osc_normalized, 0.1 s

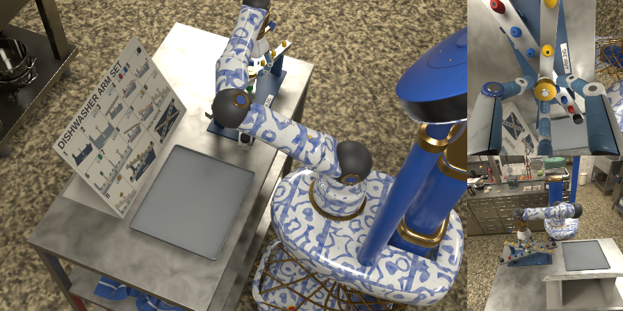R 419 -255 139, 0 0 -100, -70 72 0, 41, tips 0 -28 146, 25 14 147, -25 15 146. Base. Camera 82 838 1360, 18 -53 -83, -93 -37 3

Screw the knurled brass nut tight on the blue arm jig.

[0.000, 0.000, 0.000, 0.000, 0.000, 0.000, 0.39, 0.000, 0.000, 0.000, 0.000, 0.000, 0.000, 0.000, 0.000, 0.000, 0.000, 0.000, 0.000]
